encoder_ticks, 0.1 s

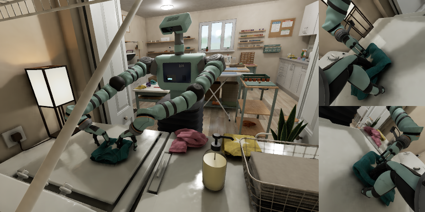R joints 71 25 -16 7 110 -111 -75, 575 -244 32, -1 5 -100, -14 99 5, 36, tips 13 15 104, 18 64 105, 4 64 105. L joints 73 3 -53 33 108 -64 -37, 557 -104 32, 1 -6 -100, -16 99 -6, 56, tips 12 -5 104, 18 -74 106, 3 -74 105. Torso joints 342. Base. Camera 1065 296 470, -86 -38 -35, -38 92 -6
2855,2327,1863,2129,3299,783,1199,36,13,15,104,18,64,105,4,64,105,2874,2081,1441,2420,3273,1320,1631,56,12,-5,104,18,-74,106,3,-74,105,342,0,0,2048

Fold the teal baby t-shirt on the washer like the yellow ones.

2860,2325,1862,2116,3297,787,1190,37,13,15,104,18,65,106,4,65,105,2876,2078,1441,2413,3273,1319,1629,56,12,-5,104,18,-74,105,3,-74,105,342,0,0,2048
